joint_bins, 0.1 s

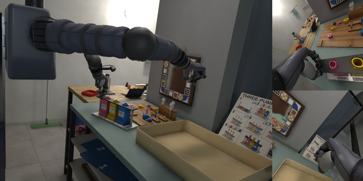R joints 94 62 -97 96 41 -40 61, 688 -332 295, 43 1 -90, 90 -1 43, 0, tips 21 44 80, 18 47 124, 6 44 75, -10 40 66, -22 39 60. L joints 88 27 -110 123 53 -102 142, 434 119 129, 0 -1 -100, -74 -67 1, 30, tips 16 -24 124, 24 -70 125, 6 -70 125, -10 -40 64, -21 -39 58. Torso joints 786. Base. Camera -91 -1023 456, 54 81 -22, 84 -53 12

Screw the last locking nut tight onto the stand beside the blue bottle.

129 128 128 128 130 128 126 0 128 128 128 128 128 128 128 128 128 128 128 128 128 128 128 139 118 122 113 161 131 163 80 128 128 128 128 128 128 128 128 128 128 128 129 128 128 128 125 128 128 128
